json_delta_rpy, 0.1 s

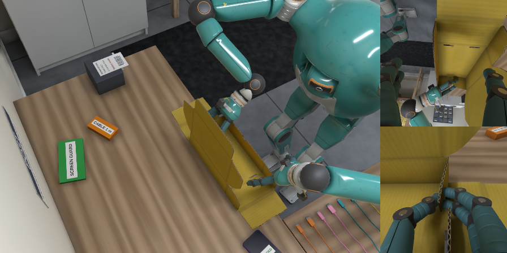R 547 -101 34, 83 -3 -55, -3 -100 -1, 0, tips 0 -10 145, 12 5 144, -12 3 146. L 511 171 126, -9 -53 -84, 99 -10 -5, 126, tips 0 75 146, 12 -74 147, -12 -74 147. Base. Camera 1042 441 1199, -33 -43 -84, -81 59 2

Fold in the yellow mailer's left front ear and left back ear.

{"left": {"position": {"x": 14.8, "y": 11.8, "z": -8.8}, "rotation": {"roll": -3.4, "pitch": 0.0, "yaw": -0.1}}}
